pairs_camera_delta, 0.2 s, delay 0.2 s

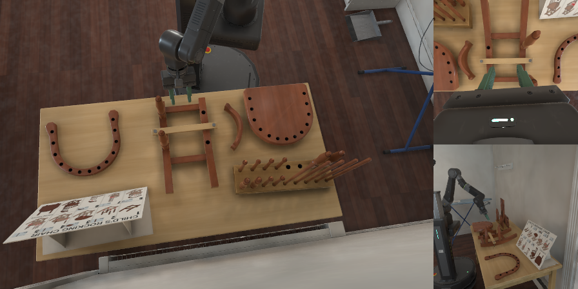R -128 -162 1117, 0 63 77, -97 17 -14, 48. Base. Camera 1303, 7 -31 -95

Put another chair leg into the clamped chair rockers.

position x=+97 y=+33 z=-3 rotation rx=+0.3 ry=-1.8 rz=-6.4 | base forward=+0 left=+0 turn_left=+0.0
